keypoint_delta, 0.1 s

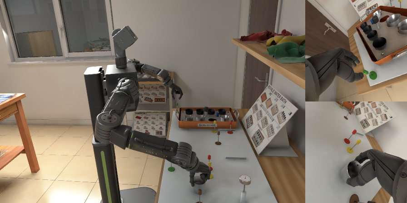R 154 649 773, 0 100 0, 85 0 53, 48, tips 13 8 105, 20 68 105, 5 69 105, -8 34 54, -18 33 49. L 147 580 1611, -1 100 0, -100 -1 -3, 27, tips 13 -20 104, 20 -60 105, 5 -59 105, -8 -34 56, -18 -33 50. Base. Camera 709, -2 35 94, 100 6 0

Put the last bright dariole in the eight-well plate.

R500499500514500509488500493t501513499i499493499m500492499r500500498l501500498 L500500500504500500495500500t500501500i500500500m500500500r501500500l500500500 B500500500
